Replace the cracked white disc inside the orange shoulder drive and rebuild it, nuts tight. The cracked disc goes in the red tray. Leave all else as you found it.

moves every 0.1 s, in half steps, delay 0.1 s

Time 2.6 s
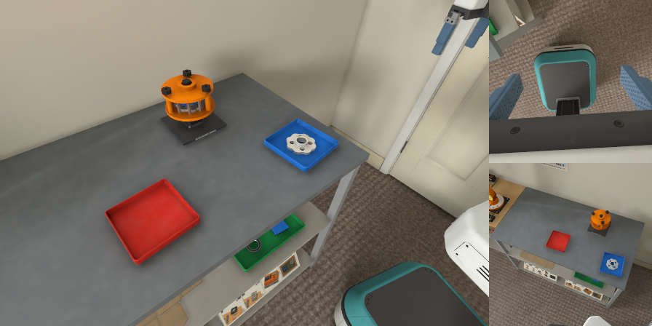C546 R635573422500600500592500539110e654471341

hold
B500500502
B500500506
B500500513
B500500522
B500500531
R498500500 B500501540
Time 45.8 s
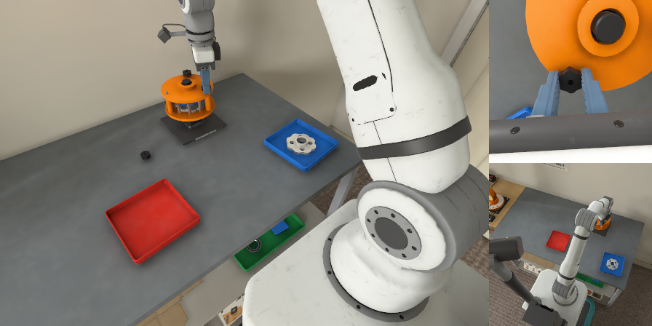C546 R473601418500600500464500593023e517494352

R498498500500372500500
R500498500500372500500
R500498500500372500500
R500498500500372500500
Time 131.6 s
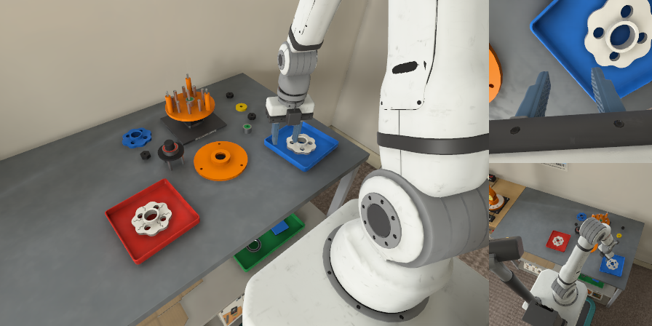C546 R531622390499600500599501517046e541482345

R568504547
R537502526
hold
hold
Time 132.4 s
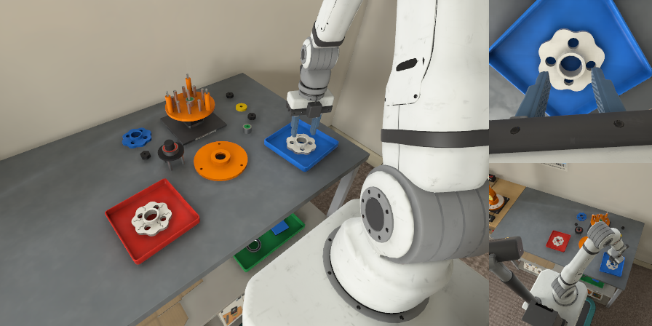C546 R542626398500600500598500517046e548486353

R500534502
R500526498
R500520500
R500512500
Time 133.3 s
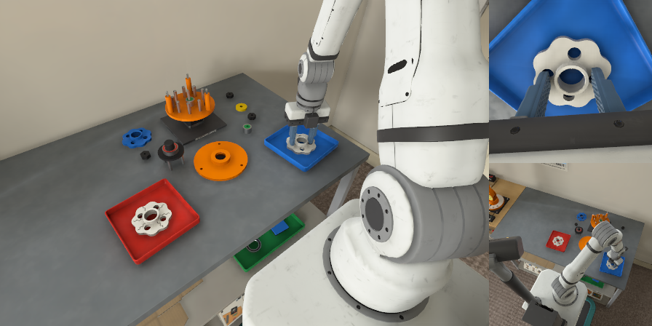C546 R542633398500600500598500517040e547490358

hold
hold
hold
R500478500
R500452500
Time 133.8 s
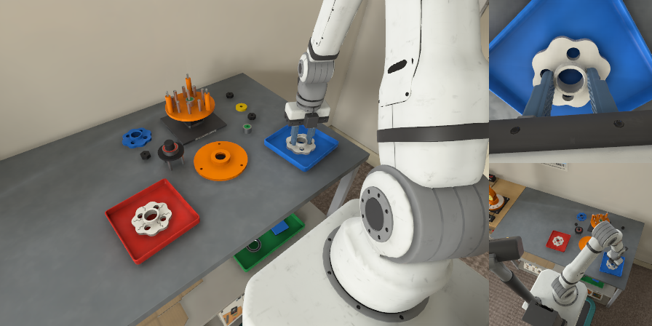C546 R542632398500600500598500517036e548489357

R500416500
R498394500
R487380505
R469382510
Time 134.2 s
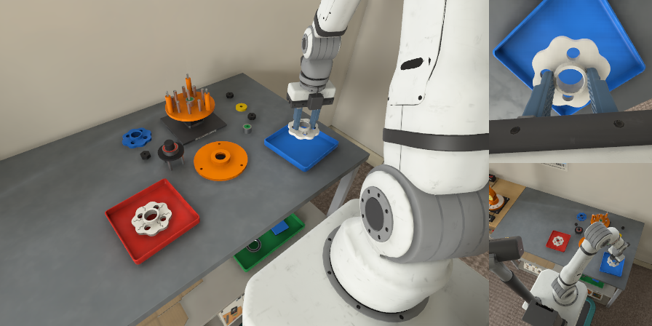C546 R542615398500600501598500517036e549482346

R436396521500502502500
R408416529500504502500
R386438537500504500500
R375454541500504500500
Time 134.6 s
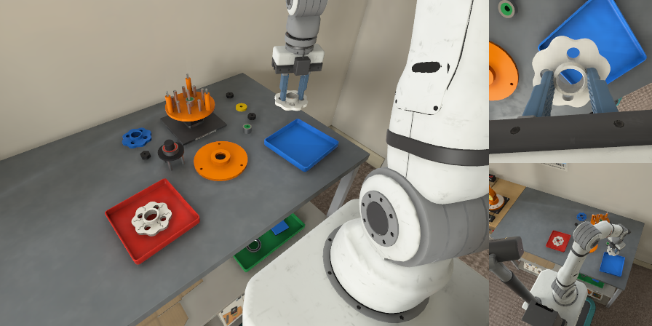C546 R528595403500600501599500516036e546476334

R370468542500504502500
R368476543500506502500
R368486543
R366490545500504500500
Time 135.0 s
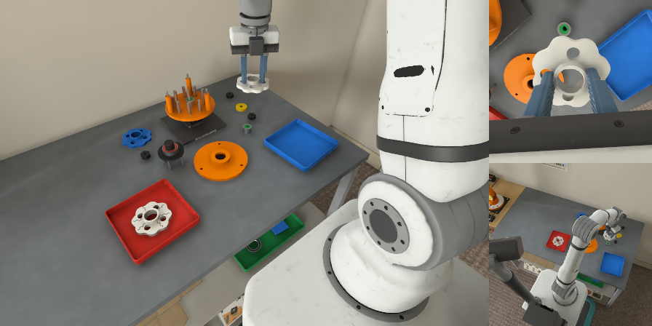C546 R499588412500600500599499512036e533481340

R366496543500504502500
R366498543500504502500
R373502540502504502500
R383506538
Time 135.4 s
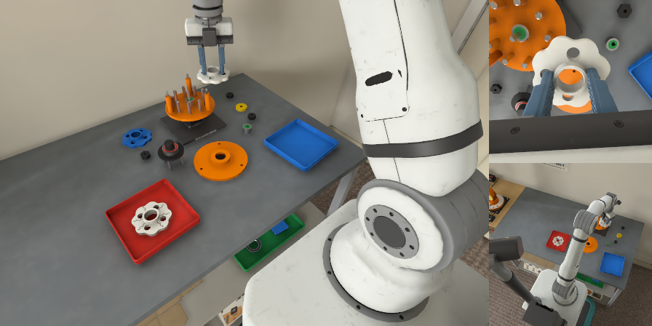C546 R475588419500600500600500510036e523488347

R410514530502502500500
R438522521
R469544512
R489562504
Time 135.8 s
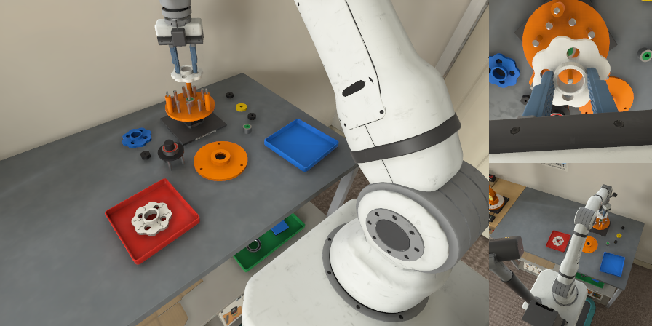C546 R458592424501600501600499508036e510500354

R500568500
R502554500
R502532500
hold
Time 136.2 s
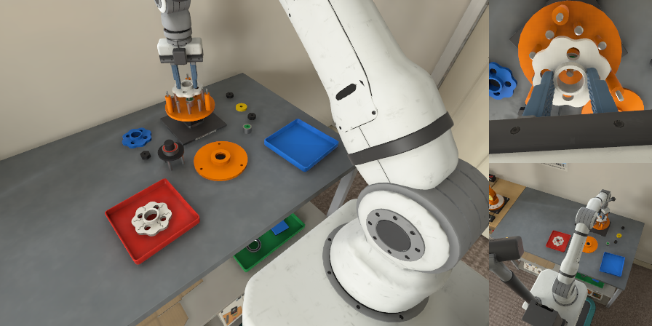C546 R458604424500600501600500508036e508504357

hold
hold
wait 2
R502502500500502500500
R502504500
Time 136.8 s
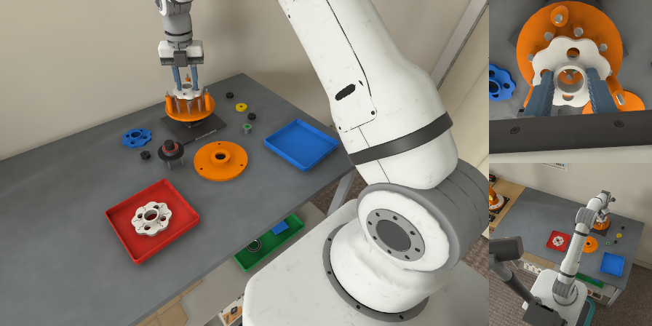C546 R458604424500600501600500508036e509504357

R502506500
R502506500
R502506498
R500506498
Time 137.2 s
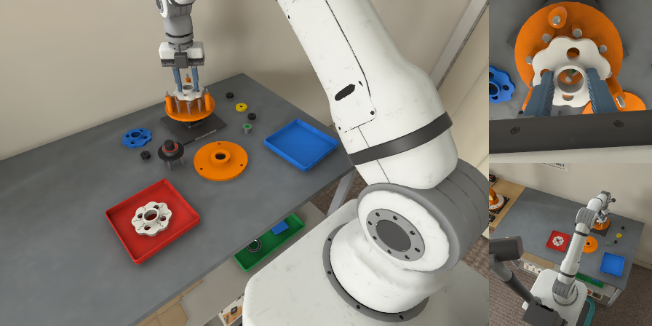C546 R459605424500600501600500507036e508505357

R500508500
R500510500
R500512500
R500512500
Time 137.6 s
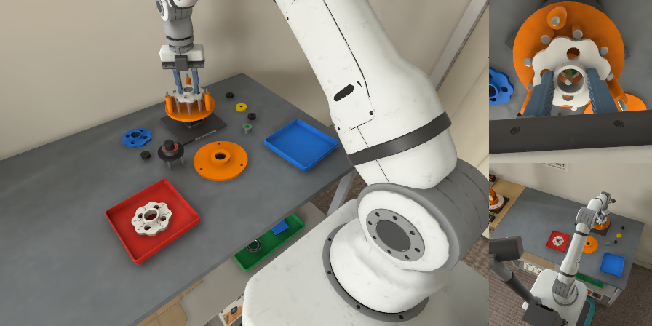C546 R458607424500600501600500508036e508505358

R500512500
R500512500
R500510500
R500510498
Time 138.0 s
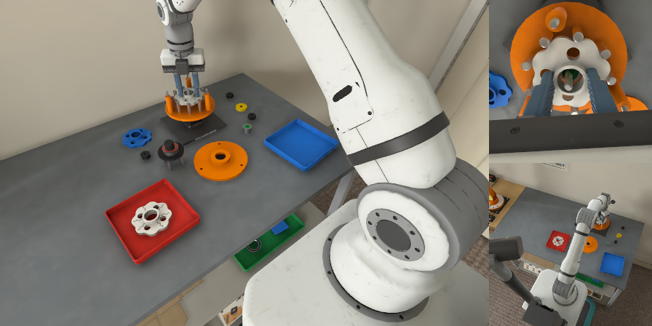C546 R458610424500600501600500508036e507507359

R500512498
R502512500
R502512500
R500512500
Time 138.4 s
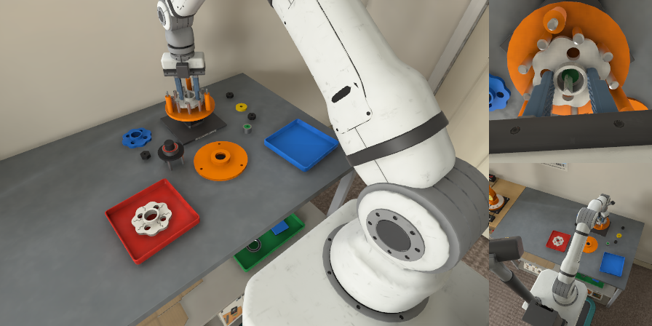C546 R458612424500600501600500508036e507507359

R500512500
R500512500
R500508500
R500506500
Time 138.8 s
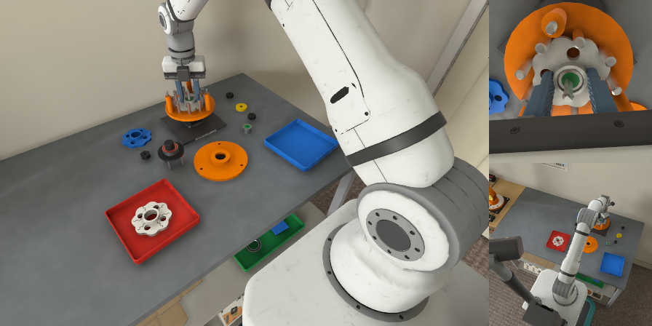C546 R458614424500600501600500508036e507508360

R500504500
hold
hold
R500502500500500500510
hold
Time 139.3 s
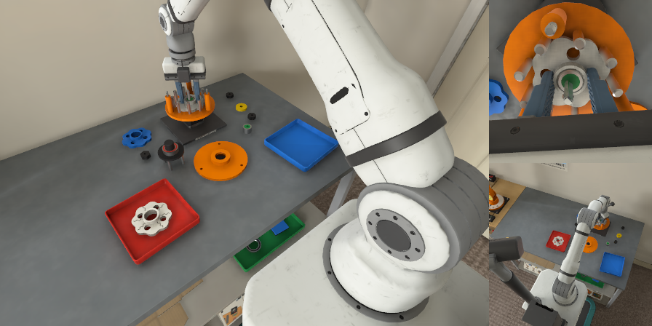C546 R458615424500600500600500508036e507509360

hold
hold
R500490498
R500470498
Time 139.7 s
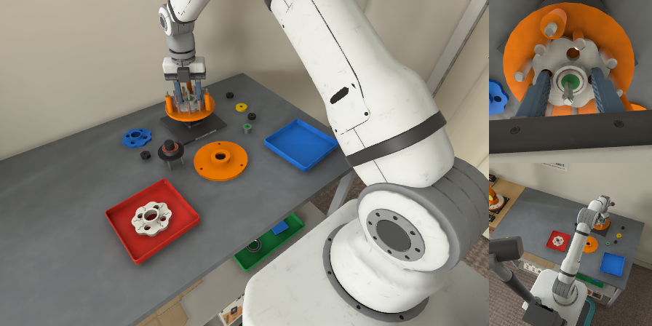C546 R458615424500600500600500508046e507509360

R500442500500500500505
R500418500
R502416500
R503428503
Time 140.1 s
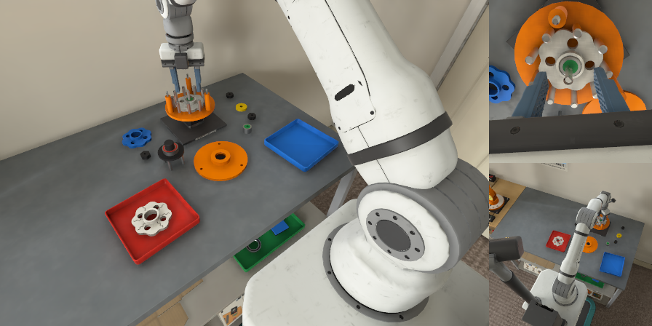C546 R458601424500600500600500508051e509503356

R518450510
R542470523500498500500
R571484540500496500500
R595494553500494500500
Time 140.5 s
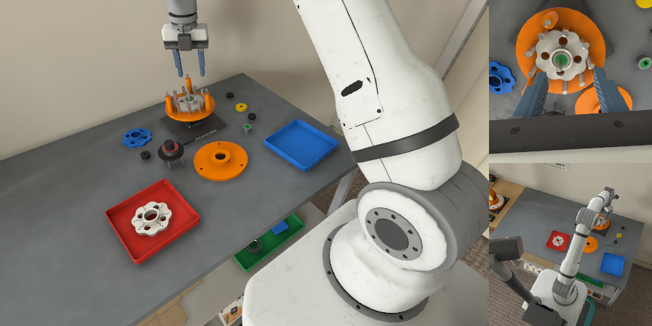C546 R466593429500600501600500509051e514500357

R609506562500492500500
R615516564500490500500
R608530560500492500500
R593544553500494500500
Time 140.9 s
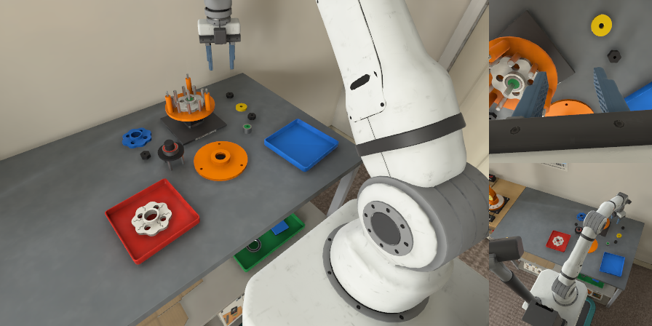C546 R488596441499600500599501515051e524501363

R566564537500494498500
R537582520
R513598507
R502608500500500500500
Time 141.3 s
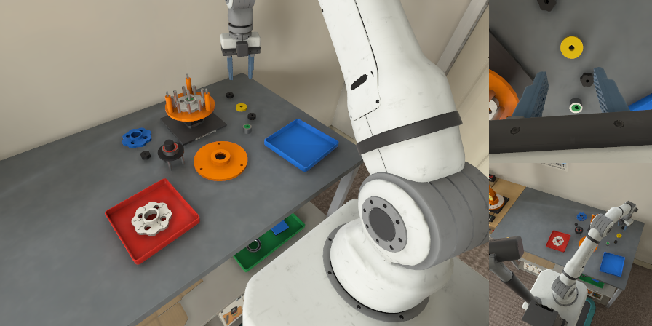C546 R497609447500600500598500517051e527506369

R500602498
R500582500
R500550500
R500522500
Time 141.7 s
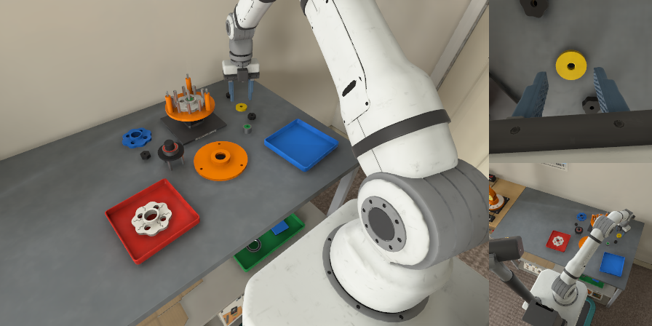C546 R497629447500600500598500517051e525517375

hold
hold
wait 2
R500512500
R502526500
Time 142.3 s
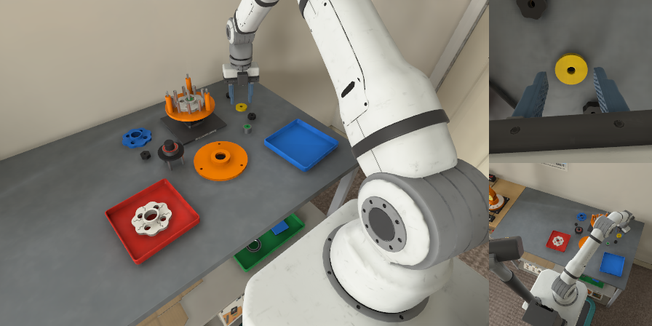C546 R497630447500600500598500517051e524517376

R502532500
R502524500
R500512500
hold
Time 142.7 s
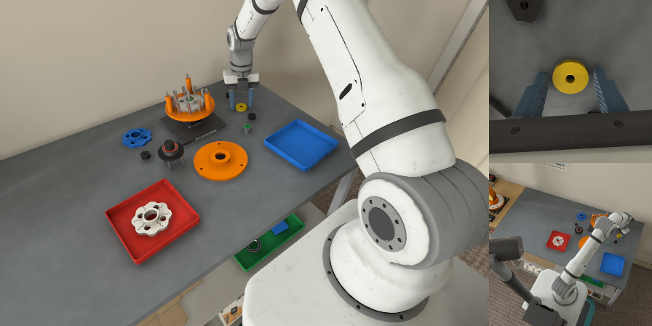C546 R497635447500600500598500517051e524520377

hold
R500500498500500500477
hold
hold
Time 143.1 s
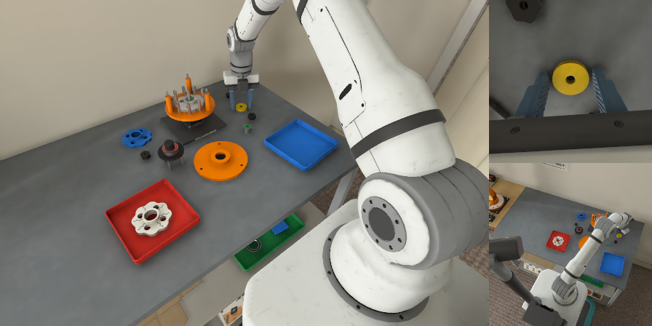C546 R497635447500600500598500517039e524520377

hold
hold
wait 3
R500478500
R500452500
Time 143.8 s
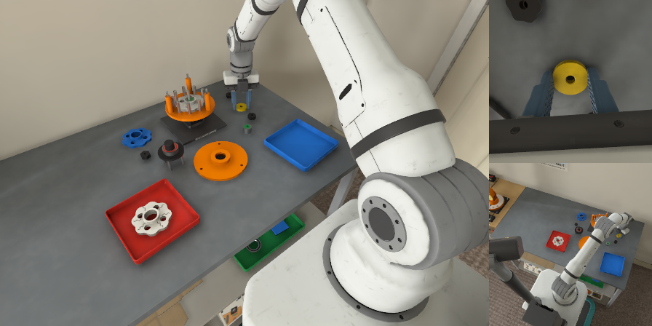C546 R497634446500600500598500517036e524519377

R500418500
R500398498
R493380496
R480374490
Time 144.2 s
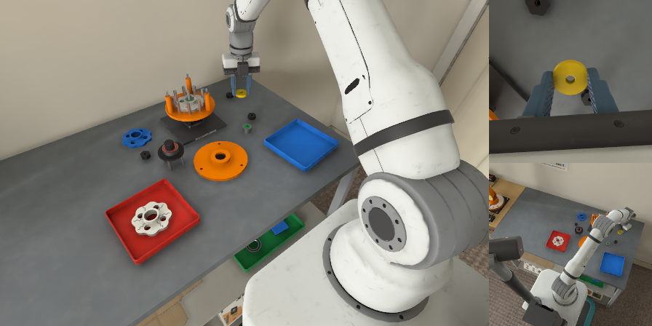C546 R497615446500600500598500517036e526509371

R456382476
R431398461
R407426447
R395450438
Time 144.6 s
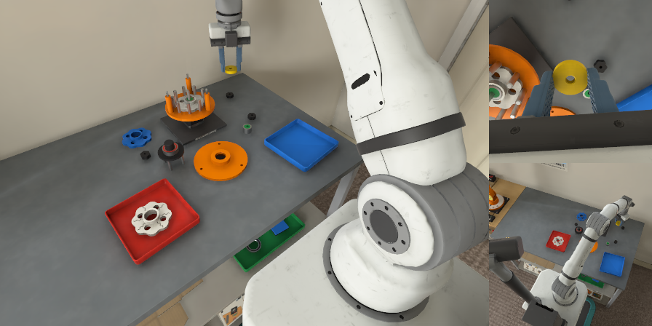C546 R487596441500600500598500517036e524502364

R389474437
R391490438
R407500447
R429510460
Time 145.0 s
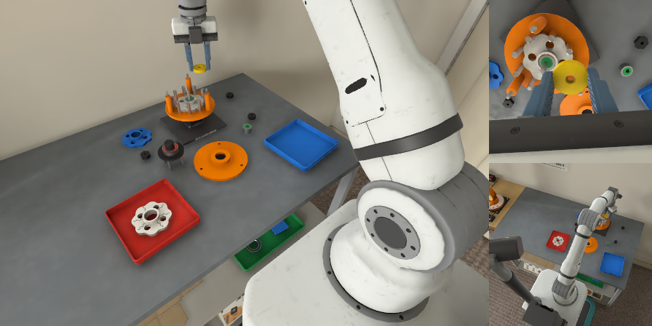C546 R463591427500600500598500517036e513500355

R460528477
R482548490
R497556497
R500548500
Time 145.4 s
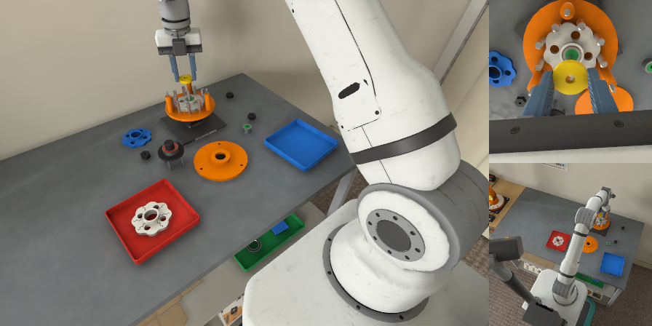C546 R458599424500600500598500517036e509503356

R502530500
hold
hold
hold
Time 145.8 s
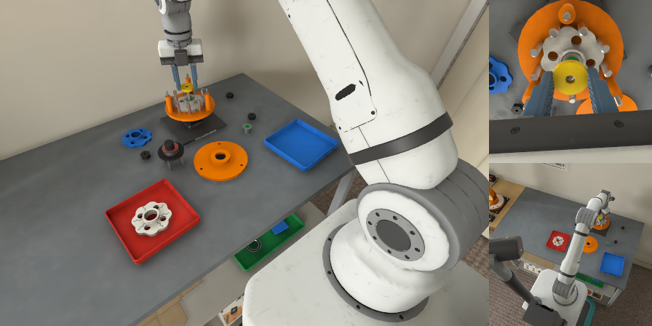C546 R458603424500600500598500517036e509504357

hold
R500500498
R500504498
R500506498
R500506500
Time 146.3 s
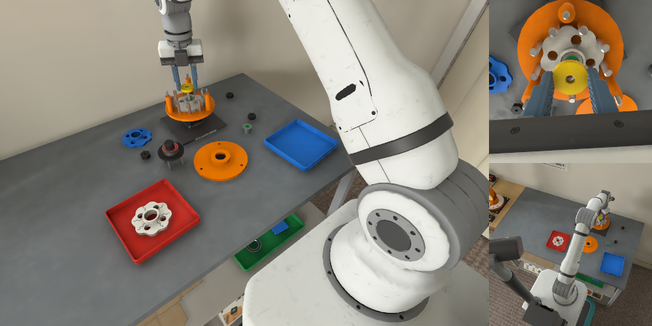C546 R458603424500600500598500517036e509504357

R500506500
R500506500
R500508500
R500508500
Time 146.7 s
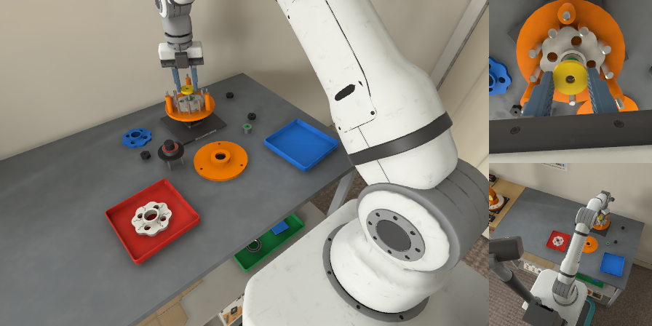C546 R458605424500600500598500517036e508504357

R502510500
R502512500
R500514500
R500512498
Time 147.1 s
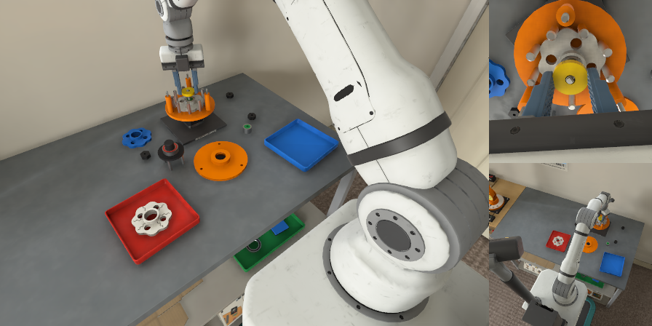C546 R458607424500600500598500517036e508505358

R500512498
R500510500
R500512500
R500512500
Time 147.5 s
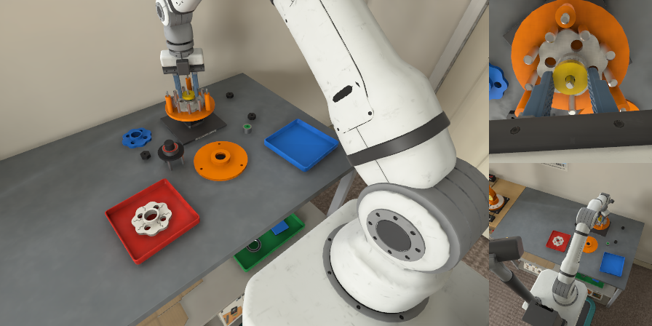C546 R458610424500600500598500517036e507507359

R500512500
R500510500
R500508500
hold
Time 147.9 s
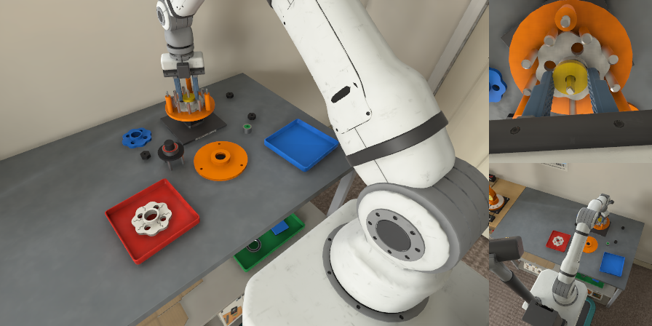C546 R458612424500600500598500517036e507508359

hold
R500502500500500500514
hold
hold
hold
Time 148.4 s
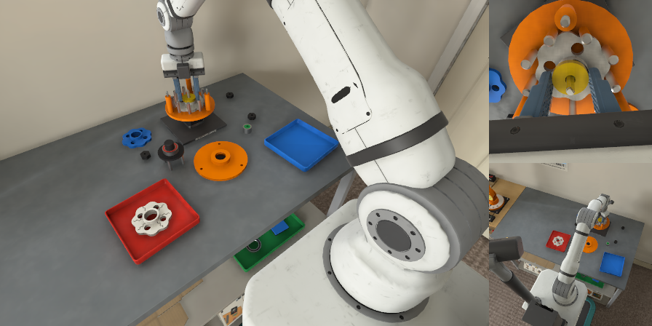C546 R458612424500600500598500517049e507508359

hold
hold
R500496500
R500476500
R502452500500500500490
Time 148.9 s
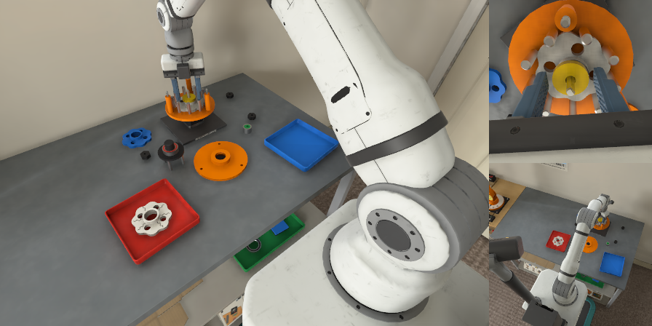C546 R458612424500600500598500517050e507508359

R502422498
R504408499
R524416495
R552438489
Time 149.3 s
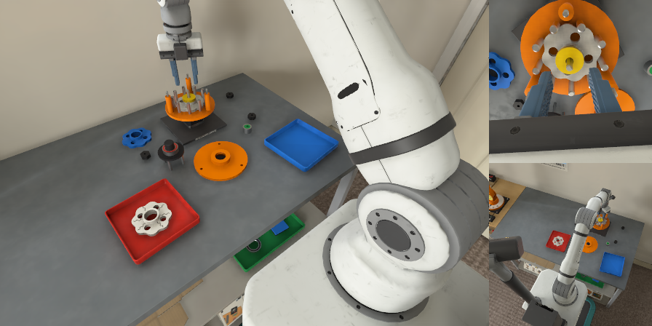C546 R458597424500600500598500517040e510502356

R588468480500500500500
R616492474
R631520471
R629544472
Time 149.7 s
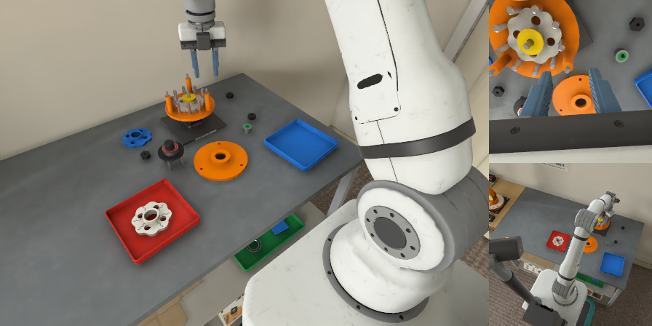C546 R480592419499600501598501517040e523489349

R611576477
R592600481
R564618487
R541618490
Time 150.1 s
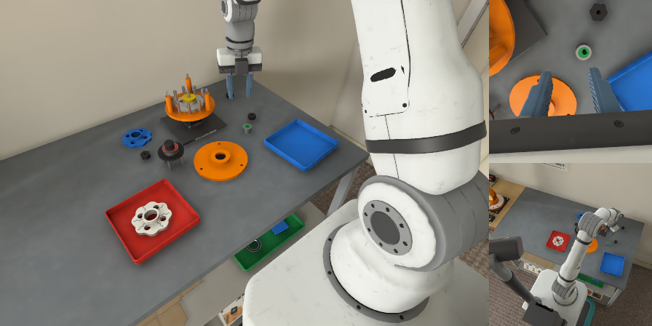C546 R499611416499600500598501517040e529490352

R520600494
R509574498
R502538500
R500514500
